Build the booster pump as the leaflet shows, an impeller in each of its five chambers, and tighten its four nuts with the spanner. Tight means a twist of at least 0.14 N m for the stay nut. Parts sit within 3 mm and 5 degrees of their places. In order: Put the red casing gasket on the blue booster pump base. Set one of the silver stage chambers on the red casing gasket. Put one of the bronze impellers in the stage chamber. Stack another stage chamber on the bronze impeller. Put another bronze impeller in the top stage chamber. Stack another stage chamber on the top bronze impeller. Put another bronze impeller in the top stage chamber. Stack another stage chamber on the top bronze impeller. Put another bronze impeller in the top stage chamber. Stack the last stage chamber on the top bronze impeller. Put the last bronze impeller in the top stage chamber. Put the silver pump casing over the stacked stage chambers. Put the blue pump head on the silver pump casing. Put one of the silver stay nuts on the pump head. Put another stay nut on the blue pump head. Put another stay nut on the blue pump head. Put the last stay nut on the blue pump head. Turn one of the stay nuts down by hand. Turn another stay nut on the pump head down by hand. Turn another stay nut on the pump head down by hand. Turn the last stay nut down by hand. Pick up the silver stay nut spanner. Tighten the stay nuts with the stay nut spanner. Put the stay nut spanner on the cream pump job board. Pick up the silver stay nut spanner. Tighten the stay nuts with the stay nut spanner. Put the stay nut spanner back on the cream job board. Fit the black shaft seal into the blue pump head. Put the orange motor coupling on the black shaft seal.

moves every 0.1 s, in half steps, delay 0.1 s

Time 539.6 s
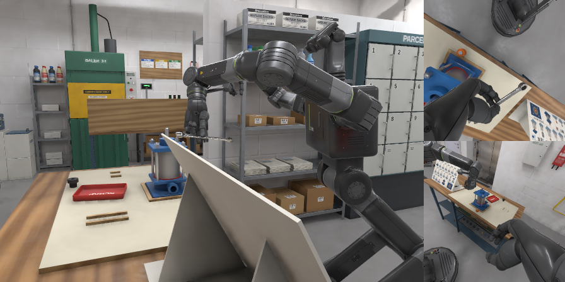C509 R535502622521593470417501444024t515527624i524566626m506567625r490540566l479539559e597508672 L493534474507540409503408460000t515458623i524443625m505445625r490457556l478458551e544483457

L488490485518462502500
L488492485518462504500
L486492486518462504500e498508501
L488494483517464507500e499502498
L488494483515464507500
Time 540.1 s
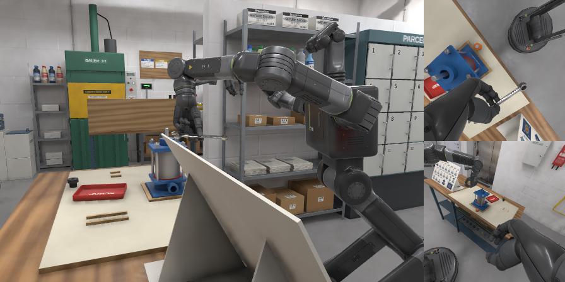C509 R535502622521593470417501444024t515527624i524566626m506567625r490540566l479539559e597508673 L491533471534554423520416450000t515458623i524443625m505445625r490457556l478458551e543486457

L488494485516462509500
L488496485516462509500t501485494i498508497m500510495
L490496484517462511500
L491496482515464512500
L491496482513464512500
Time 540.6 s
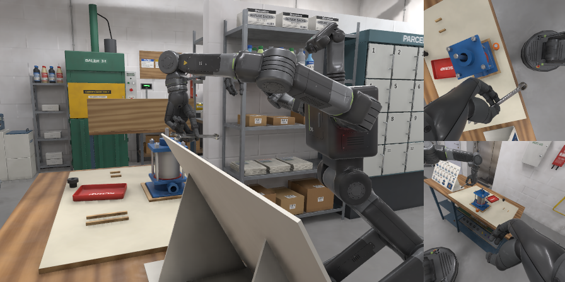C509 R535502622521593470417501444024t515527624i524566626m506567625r490540566l479539559e597508672 L488532469551566445543425449000t515458623i523443625m506445625r490457556l478458551e543487454

L490496482514462514500
L490496482514462514500
L492498484512462515500
L492498484510462516500e520492467
L492498484510462516500
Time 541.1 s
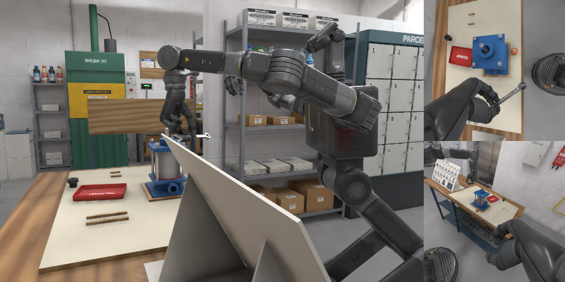C509 R535502622521593470417501444024t515527624i524566626m506567625r490540566l479539559e597508672 L486532466556577469566436459000t515458623i523443625m506445625r490457556l478458551e546488447

L492496484510464516500
L494498483508464516500
L493498481507462519500
L494498483505462520500
L492498484504462518500
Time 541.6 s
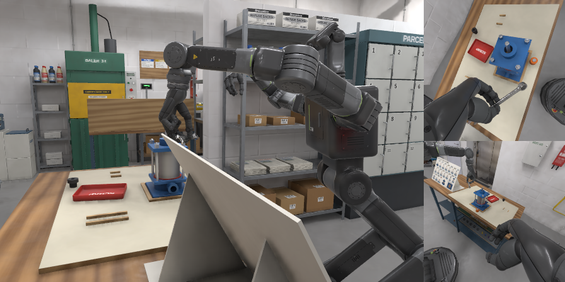C509 R535502622521593470417501444024t515527624i524566626m506567625r490540566l479539559e597508672 L483533463550586492584449479000t515458623i523443625m506445625r490457556l478458551e552487438

L492498484504462518500
L491498482502462518500
L491498482500464519500
L492498484500466517500e523488481
L493498486501470515500t500485494
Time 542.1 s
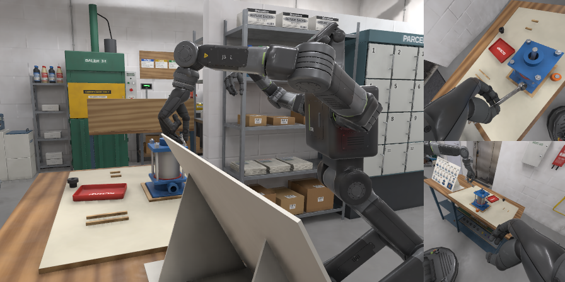C509 R535502621521593470417501444024t515527624i524566626m506567625r490540566l479539559e597508672 L480533460537593507593463507000t515458623i523443624m506445625r490457556l478458551e558487430

L493496487500478511500
L497498491498484507500
hold
L501498497
hold
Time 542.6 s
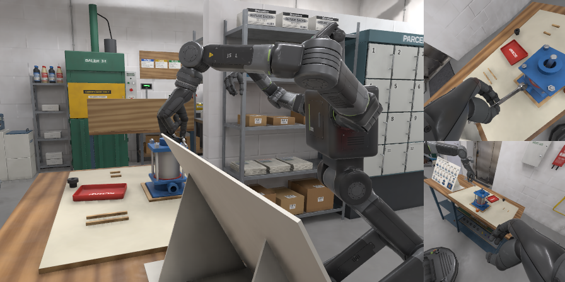C509 R534502621521593470417501444024t515527624i524566626m506567625r490540566l479539559e597508672 L478533458529595512593469521000t515458623i523443624m506445625r490457556l478458551e561486428

hold
B503500501
B511500505
B522499510
B533499515
B543499518
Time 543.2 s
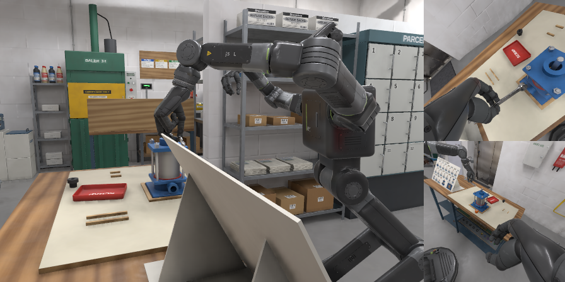C509 R528501620521593470418500442024t515527624i524566626m506567625r490540566l479539559e591508672 L475533455528595512593470523000t515458623i523443624m506445625r490457556l478458551e558486427

B551500522
B556500524
B558500526
B558499526
B555499525
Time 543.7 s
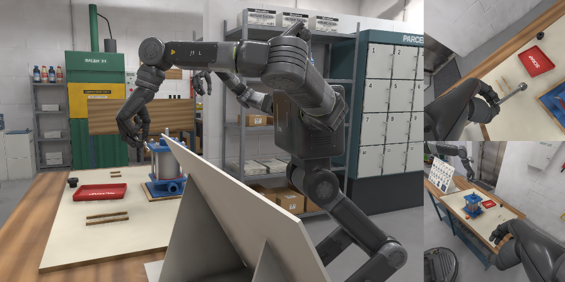C509 R491502611524593472424501435024t515527624i524566626m506567625r490540566l479539559e553508669 L453533443527595515590469531000t515458623i523443624m506445625r490457556l478458551e540486422

B550500522
L506494500501500502500 B544500519
B534500515
B523499510
L509494501 B511500505
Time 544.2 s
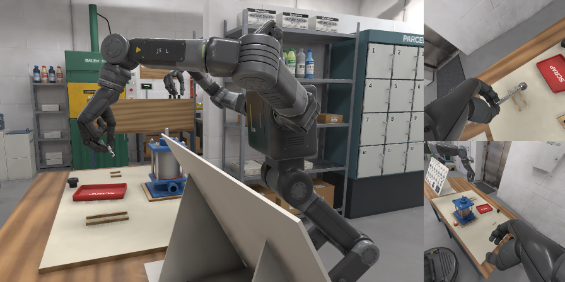C509 R462502601527593474429501430024t515527624i524566626m506567625r490540566l479539559e518508663 L436534431526595517588469537000t515458623i523443624m506445625r490457556l478458551e524486416

hold
hold
hold
hold
hold
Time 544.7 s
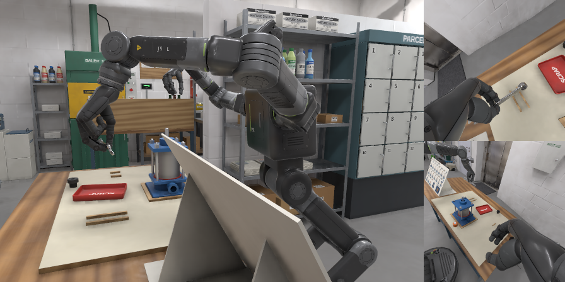C509 R462501601526593474429500430024t515527624i524566626m506567625r490540566l479539559e514508662 L437533430525595517588470537000t515458623i523443624m506445625r490457556l478458551e523486415

hold
hold
hold
L492502503
L479510507
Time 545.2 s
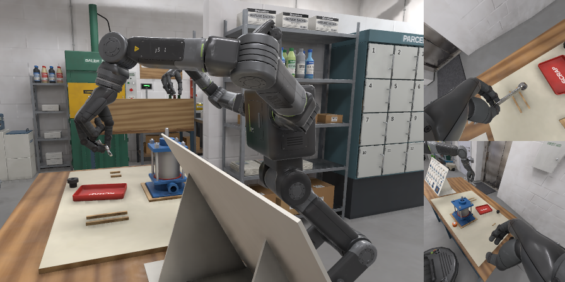C509 R462501601526593474429501430024t515527624i524566626m506567625r490540566l479539559e514508662 L436533430526595517588470537000t515458623i523443624m506445625r490457556l478458551e522486415

L462524513t499485495i499508497m500509496
L449540518
L440560521
R502498499 L438574524
L440584523500500500500
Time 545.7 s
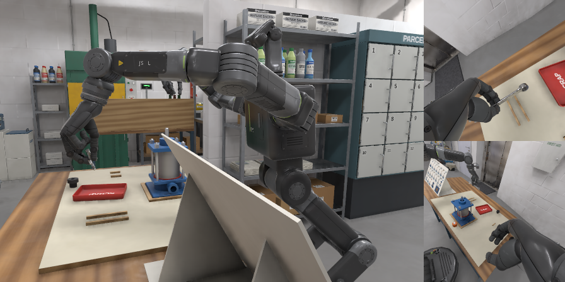C509 R461502601526593474429501430024t515527624i524566626m506567625r490540566l479539559e514508662 L424543434526595517588469537000t514458624i523444624m507444625r490457556l478458551e513490421

L445588519e442546546
L453588517501502502500e449550541
L460582514e458552536
L474572509501500502500t500485493e468546528
L483560506e476536523
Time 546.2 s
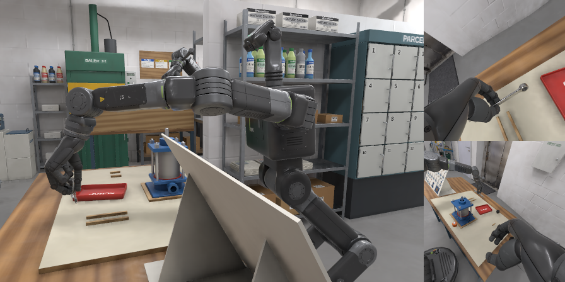C509 R461502601526593474429501430024t515527624i524566626m506567625r490540566l479539559e514508662 L412564439527595517588469536000t514458624i523444624m507444625r490457556l478458551e500502431

L492546501
L497538499
L501530497
L502522499
L502510499
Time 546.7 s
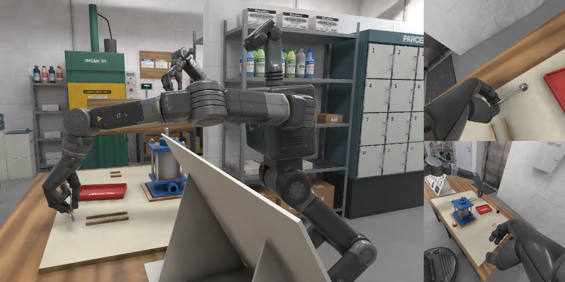C509 R461502601526593474429501430024t515527624i524566626m506567625r490540566l479539559e514508662 L410575439526595517588469536000t514458623i523444624m507444625r490457556l478458551e497508434

hold
hold
hold
L500504500498500501500t501485494m499510495
L500510500496498501500
L500514500
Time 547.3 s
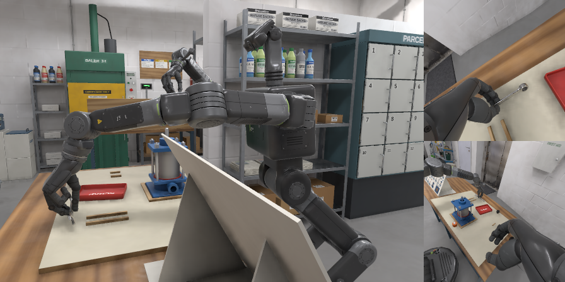C509 R461502601526593474429501430024t515527624i524566626m506567625r490540566l479539559e514508662 L410577439526595517588470537000t514458623i523444624m507444625r490457556l478458551e497509434

L502512499
L502510499
L502506499
hold
L503500497
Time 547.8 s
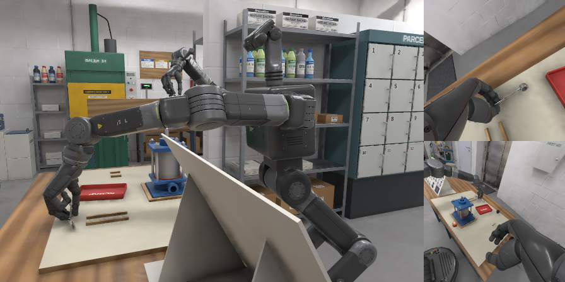C509 R461502601526593474429501430024t515527624i524566626m506567625r490540566l479539559e514508662 L409580440526595516588470538000t515458623i523444624m507444625r490457556l478458551e496511435

hold
hold
L502498499
Lt500493498i499504499m499505498
Lt500499500i500501500m500501500
Lt500501500i500499500m500499500
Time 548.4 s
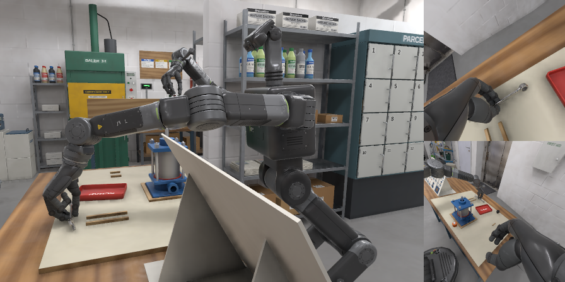C509 R461502601526593474429501430024t515527624i524566626m506567625r490540566l479539559e514508662 L409580439526595516588470538000t514459624i523443625m506444626r490457556l478458551e496511435

L502498499499500498500t500501500i500498500m500498500
Lt500502499i500497499m500498499
L502498499500500500500t500502500i500497500m500497500
Lt500510500i500491501m500491500r500501504l500501503
L503498497t500514501i501487501m500487500
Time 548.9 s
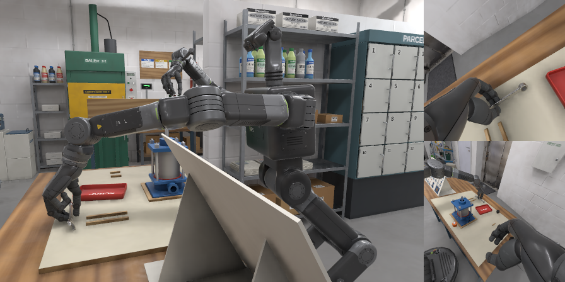C509 R461502601526593474429501430024t515527624i524566626m506567625r490540566l479539559e514508662 L409580440526595516588470538006t514462624i523440624m506441625r490457556l478458551e496511436

Lt500513501m500487500r500502507l501502506
Li501490501m500489500l501501503
Li501492501r500499503l500500503
Li501492501r500500502l500500502
Lt501501500m500496501r500500502
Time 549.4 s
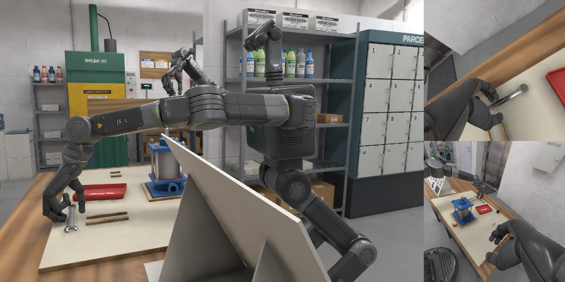C509 R462502601526593474429500430024t515527624i524566626m506567625r490540566l479539559e514508662 L409579440526595516588470538032t514476625i523430625m506428624r490459563l478460557e496511435

Li501492501m500497501r500501503
L504502499r500500501l501500501
L503502497m500498502r500500501
L501500497i500493501m500499502
Lm500500501l500501501
L499500498m500500501
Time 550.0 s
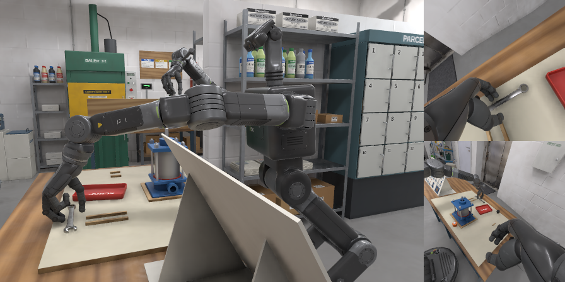C509 R461502601526593474429501430024t515527624i524566626m506567625r490540566l479539559e514508662 L409579439525595516588470538035t515476625i524426625m506427626r490459566l479460559e496511435

Lm500501501
L499498496i501497501m500501500
Lm500502500
L499496498i501499500m500502499
L499494498
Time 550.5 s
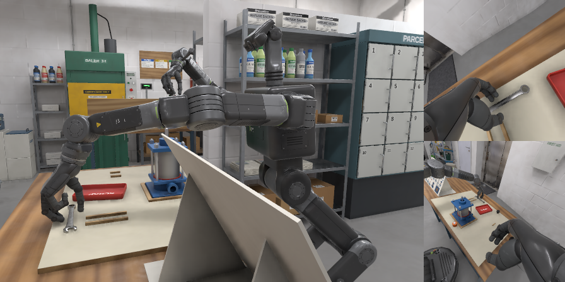C509 R461502601526593474429501430024t515527624i524566626m506567625r490540566l479539559e514508662 L408579439526595516588470538035t515477625i524424626m506429626r490459566l478461560e495511436

L499488498i500501500
L501482497i499504500
L502474499i499506500
L504468501
L506468500
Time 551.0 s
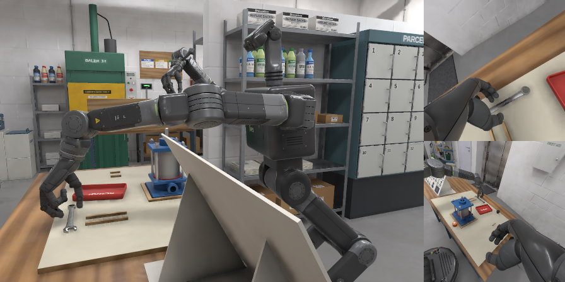C509 R461502601526593474429501430024t515527624i524566626m506567625r490540566l479539559e514508662 L408575439526595516588470538033t515477625i524428626m506430625r490459566l478461560e495510437

hold
hold
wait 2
L502498499
R497498492t500495500i500505500m500505500 L502490499
R490498482t500489500i500511500m500510500 L502478499
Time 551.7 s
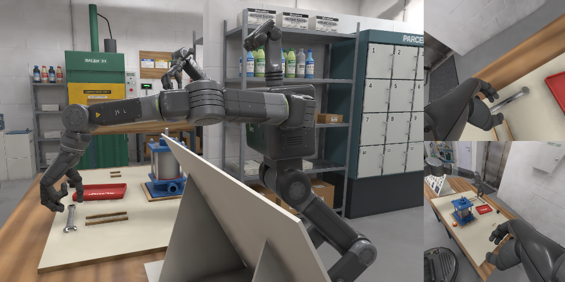C509 R461502601526593474429501430024t515527624i524566626m506567625r490540566l479539559e514508662 L408572439526595516588470538032t515477625i523430626m506430625r490459566l478461560e496508436

R475504466501502502500t500487500i500513500m500513500 L508456497501502502500e508470493
R462510448502504506500t500490500i500510500 L516432498501506504500
R449520433503506508500 L537414497503510508500
R440528421501506508500 L561410498506514511500
R436540416501508510500 L583414496507518513500
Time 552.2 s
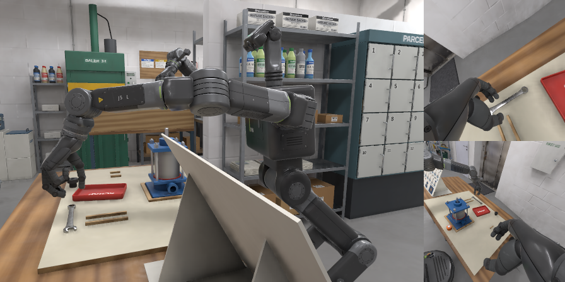C509 R454504592524594474427499431051t515514625i524580626m506580625r490540566l479539559e507507659 L411561439524596515590472535032t515477625i523430626m506430625r490459566l478461560e500500431

R436546416502510512500 L597422497509520514500e601462413
R436552421502510512500 L604430501509522514500e609474419
R437554423502510512500 L608440500512524515500e611492424
R437558423504510511500 L611446501514524514500e614506432
R438560422505512513500 L614450500514524514500e616522438
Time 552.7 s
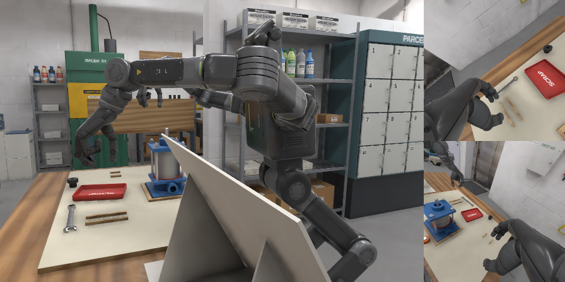C509 R437516573514596475423495437052t515513625i524580626m506580625r490540566l479539559e496508651 L433543439515597518597482517032t515477625i523430626m506430625r490459566l478461560e525492411

R438564422505512513500 L618456498513524512500e615534447
R439562424503512516500 L618460498513526512500e612542456
R440564426503512514500 L621466500515524512500e609550466
R438562427505512513500 L621468500514522510500e608554475
R438564427505512513500 L614478500513520508500e600558484
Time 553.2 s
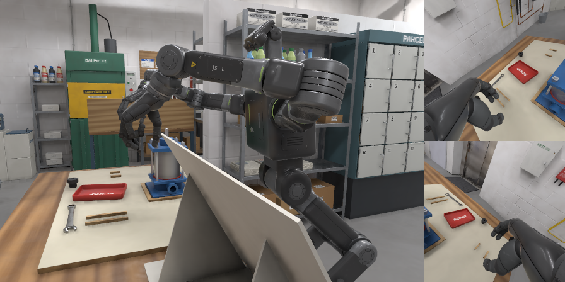C509 R421531554502597478418489443052t515513625i524580626m506580625r490540566l479539559e484511640 L461532439507596526600493496032t515477625i523430626m506430625r490459566l478461560e554500398

R437564425505510515500 L606484500511518507500e588556492
R437564425505510515500 L587490501508514504500
R438560427505512513500e460516423 L562492501505508502500
R435562425504512511500e461518414 L539496501
R433558426504510511500e466520410 L517498500502502499500
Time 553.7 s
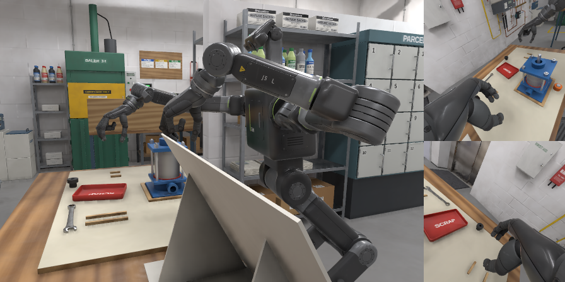C509 R406547535491598483415483450052t515513625i524580626m506580625r490540566l479539559e473515622 L484529440505594533599500484032t515477625i523430626m506430625r490459566l478461560e574512396

R433556424504510511500e469524401
R432554422506510511500e474524390
R436546427506508511500e482522390
R441540434503508509500e489518391 L501496504
R452526447501506508500
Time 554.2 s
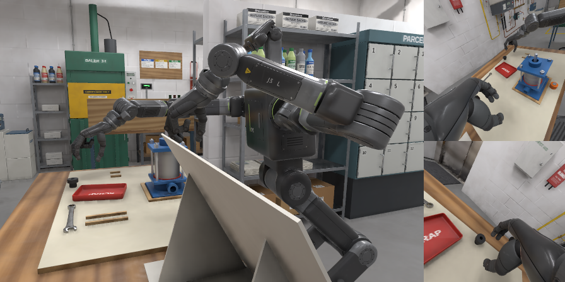C509 R389561516482598488413479455052t515513625i524580626m506580625r490540566l479539559e465520597 L486529439506594534599500483032t515477625i523430626m506430625r490459566l478461560e575514396

R465516461
R478508480501502504500
R489502493
hold
hold
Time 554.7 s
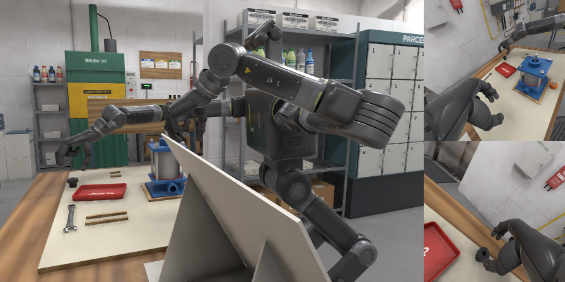C509 R381565507479597490413476457052t515513625i524580626m506580625r490540566l479539559e465522582 L486529439506594534599500483032t515477625i523430626m506430625r490459566l478461560e575513396

hold
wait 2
L501498504
R503496503 L502498506
hold
hold
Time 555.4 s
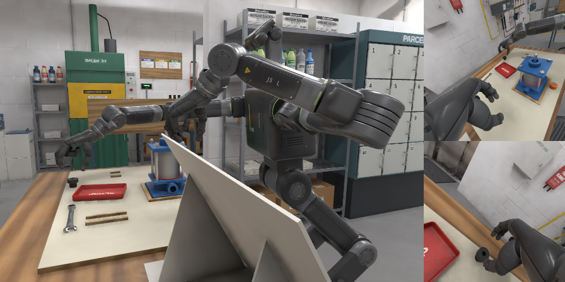C509 R381565507478597490413476457052t515513625i524580626m506580625r490540566l479539559e465522582 L486529440506594534599500483032t515477625i523430626m506430625r490459566l478461560e575513396

hold
R501506504
R499516504
R498530507
R498536505
R499538504
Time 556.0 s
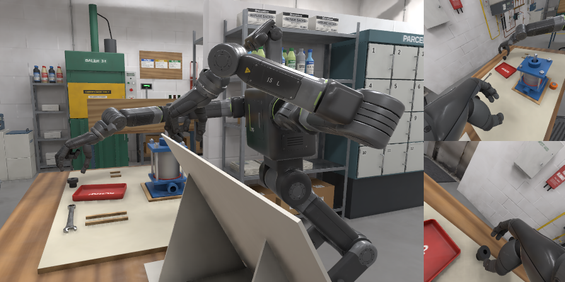C509 R381568508478597490413476458052t515513625i524580626m506580625r490540566l479539559e465524582 L486529440506594534599500483032t515477625i523430626m506430625r490459566l478461560e575513396

R501532502
R503524501
R503516501
R503508501
hold
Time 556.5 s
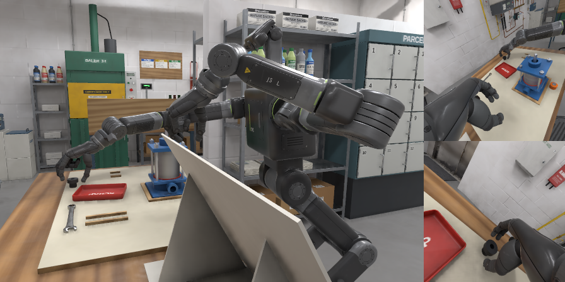C509 R380576508478597490413476457052t515513625i524580626m506580625r490540566l479539559e466528581 L486529440506594534599500483032t515477625i523430626m506430625r490459566l478461560e575513396

hold
hold
Rt500507500i500495500m500495500
hold
Ri500495500
Rt500505500i500494500m500495500
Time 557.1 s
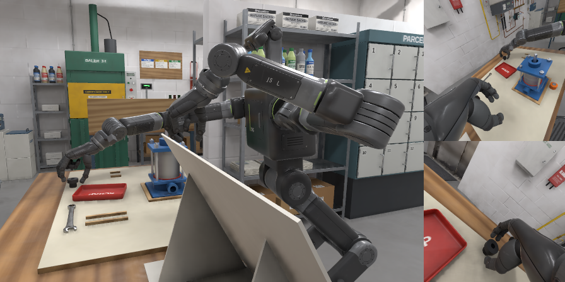C509 R380577508478597490413476457042t515519625i524576626m506576625r490540566l479539559e466528581 L486529440506594534599500483032t515477625i523430626m506430625r490459566l478461560e575513396

Rt500504500i500494500
Rt500504500i500494500m500496500
Rt500504500i500494500m500496500
Rt500501500i500498500m500496501
Rt500500499m500496500
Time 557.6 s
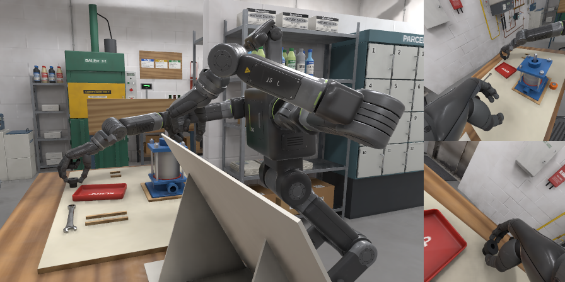C509 R380577508478597490413476457032t515523625i524569626m506570625r490540566l479539559e466528581 L486529440506594534599500483032t515477625i523430626m506430625r490459566l478461560e575513396

Rm500495500
Rt500506499i499496499m500498499
Rt501515497i499492498m500496498r500501498l500501498
Rt501519496i499491498m500495498r500500497l501500497
Ri499491498m500494498l501501497
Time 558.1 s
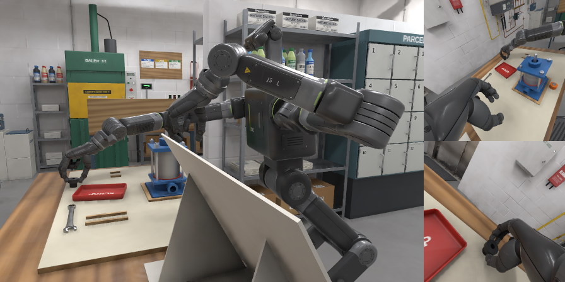C509 R380577508478597490413476457028t515525624i524568626m506567625r490541564l479539558e466528581 L486529440506594534599500483032t515477625i523430626m506430625r490459566l478461560e575513396

Rr500500497l501501497
Rt503516496i498490497r500500497
Rm500493498r500500497l500500498
Rt503517496r500500497l500500498
Ri499490498l500500498
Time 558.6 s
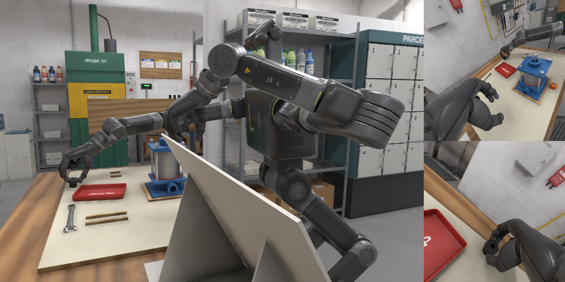C509 R380577508478597490413476457027t515525624i524568625m506567625r490540561l479540554e466528581 L486529440506594534599500483032t515477625i523430626m506430625r490459566l478461560e575513396

Rr500501497l500501498
R501496504t502519495i499489498l500501498
R501490504i498489497m500493497
R501482502r499501499l500501499
R503470501t503520494
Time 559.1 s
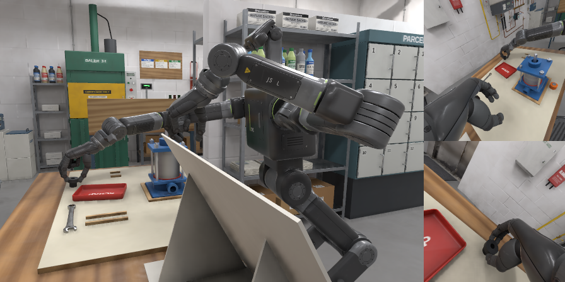C509 R380576508478597490413476457027t514525624i524568626m506566625r490541557l479541551e466528581 L486529440506594534599500483032t515477625i523430626m506430625r490459566l478461560e575513396

R507458502i498489497
R520442502500502500500t503521494r500501499
R538430499i498488496e494460532
R558420496r500501499e496454542
R576418494e500454547
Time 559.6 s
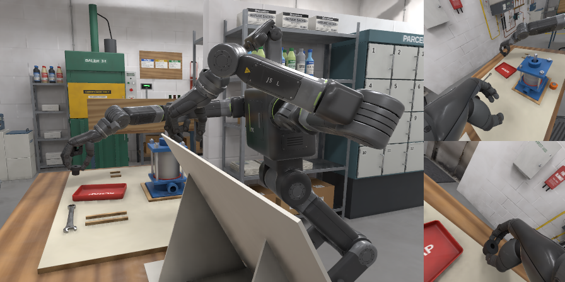C509 R385564507478597490413475458027t515525624i524568625m506566625r490542556l478542551e465523585 L486529440506594534599500483032t515477625i523430626m506430625r490459566l478461560e575513396

R589418494e500456542
R595420494499502498500e502456535
R597426493
R599426492
R601430492
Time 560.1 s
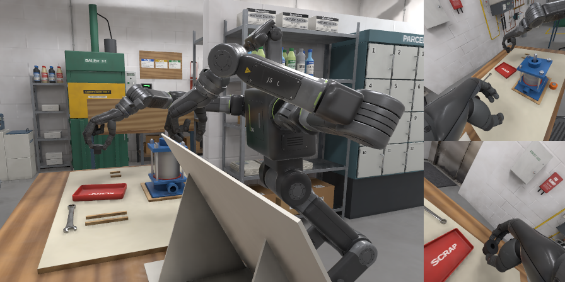C509 R406545505478597489412475459027t515525624i524568625m506566625r490543556l478542551e465512595 L486529440506594534599500483032t515477625i523430626m506430625r490459566l478461560e575514396

R603432491e505458509
R605436490e506454498
R605438492502502499500e506454494
R607440492e507454489
R609444491e508452480
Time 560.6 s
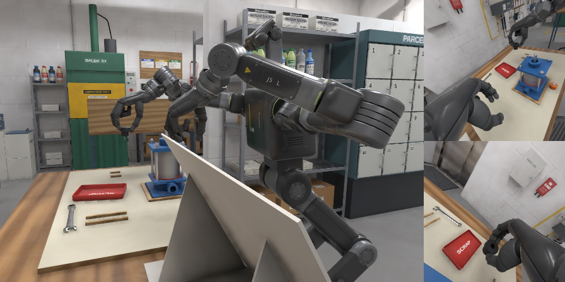C509 R431529503477597490412475460027t515525624i524568625m506566625r490543556l478542551e467502597 L486529440506594534599500483032t515477625i523430626m506430625r490459566l478461560e575513396

R613444490
R613450490499502498500t504521494
R605462490
R595476492
R568494495
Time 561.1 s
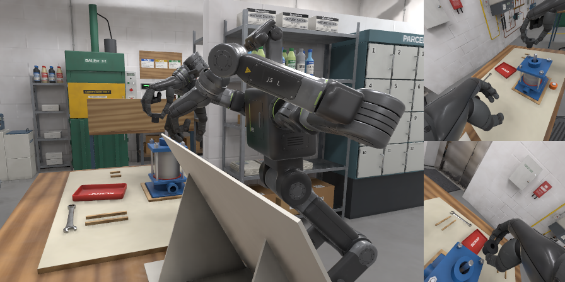C509 R457518501477597490411475461027t515525624i524568625m506566625r490543556l478542551e469492592 L486529440506594534599500483032t515477625i523430626m506430625r490459566l478461560e575513396

R542508498
R517510500
R505504502
hold
hold
R500502500501500496500e502494499
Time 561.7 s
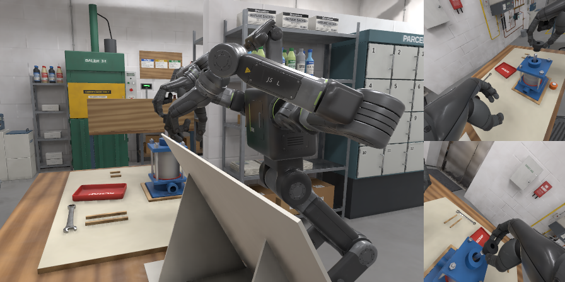C509 R464519500478597490411475461027t516525624i524568625m506566624r490543556l478542551e469490588 L486529440506594534599500483032t515477625i523430626m506430625r490459566l478461560e575513396

R498508501501500491500
R496514499502500489500
R494520502502500489500
R496528501
R499534503
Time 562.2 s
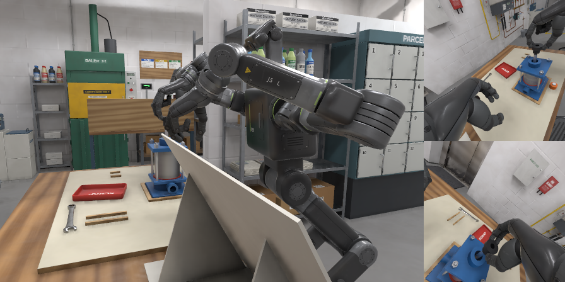C509 R464522499484598491410482461027t516525624i524568625m506566624r490543556l478542551e469491588 L486529440506594534599500483032t515477625i523430626m506430625r490459566l478461560e575513396

R501540502
R503544501
R501540502
R501534504
R501524504
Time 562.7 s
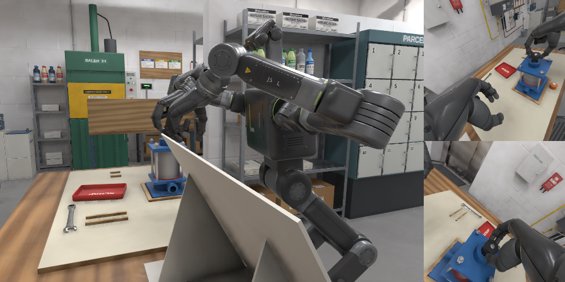C509 R464532499485599491410483461027t516525624i524568625m506566624r490543556l478542551e467497589 L486529440506594534599500483032t515477625i523430626m506430625r490459566l478461560e575513396

R501518504
R501508502
hold
Rt502521494m499493498
hold
